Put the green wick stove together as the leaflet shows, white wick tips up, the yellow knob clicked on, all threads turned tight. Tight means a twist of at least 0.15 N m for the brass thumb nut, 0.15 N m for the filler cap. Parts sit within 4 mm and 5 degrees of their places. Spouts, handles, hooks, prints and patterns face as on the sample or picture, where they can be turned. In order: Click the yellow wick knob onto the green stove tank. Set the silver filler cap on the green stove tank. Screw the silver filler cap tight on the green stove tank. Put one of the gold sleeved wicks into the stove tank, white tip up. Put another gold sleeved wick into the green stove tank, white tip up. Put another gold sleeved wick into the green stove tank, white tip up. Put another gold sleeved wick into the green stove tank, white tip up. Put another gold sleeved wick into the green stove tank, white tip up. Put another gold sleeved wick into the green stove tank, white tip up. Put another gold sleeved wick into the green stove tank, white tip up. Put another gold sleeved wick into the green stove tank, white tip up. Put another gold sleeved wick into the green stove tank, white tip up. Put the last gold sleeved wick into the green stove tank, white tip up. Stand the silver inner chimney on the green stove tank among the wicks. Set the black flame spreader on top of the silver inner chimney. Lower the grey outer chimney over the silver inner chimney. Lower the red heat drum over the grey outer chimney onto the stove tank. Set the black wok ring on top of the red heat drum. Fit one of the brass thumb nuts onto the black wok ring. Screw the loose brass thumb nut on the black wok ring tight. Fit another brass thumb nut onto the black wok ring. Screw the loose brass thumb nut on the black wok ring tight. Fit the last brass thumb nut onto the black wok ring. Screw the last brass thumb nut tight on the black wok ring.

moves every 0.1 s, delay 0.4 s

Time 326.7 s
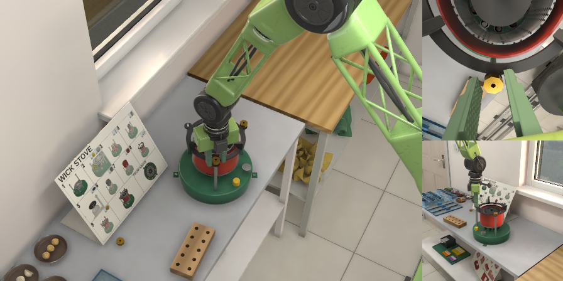C549 R505821508500600500591500542029e554658478

R500500500500458500500
R500500500500458500500
R500500500500458500500
R500500500500458500500
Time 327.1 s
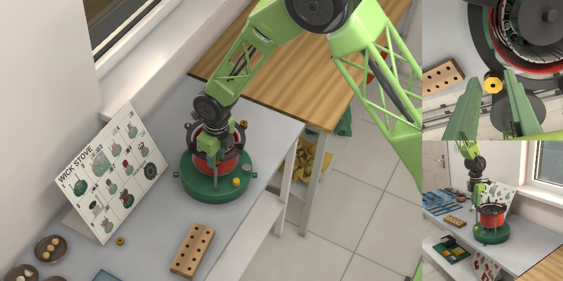C549 R505821508500600500549500587029e554658478

R500500500500458500500
R500500500500458500500
R500500500500458500500
R500500500500458500500
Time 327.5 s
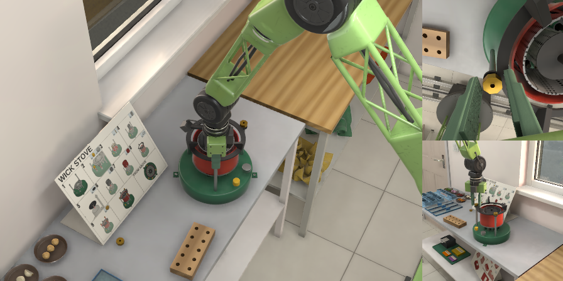C549 R506821508500600500489500599029e554658478

R500500500500458500500
R500500500500458500500
R500500500500458500500
R500500500500458500500
